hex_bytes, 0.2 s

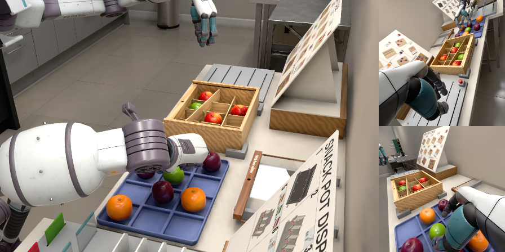R -37 590 836, -24 81 54, 92 1 39, 35, tips 21 20 153, 22 96 155, 9 54 93. L 42 499 1459, 0 100 0, -45 0 89, 16, tips 22 -40 153, 34 -76 155, 9 -76 154. Base. Camera 1459, -1 50 86, 100 1 0

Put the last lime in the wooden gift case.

7CC7F1904800800800AAD800800800800800800800800800800800800800800800DE6800800800800800800800800800800800800
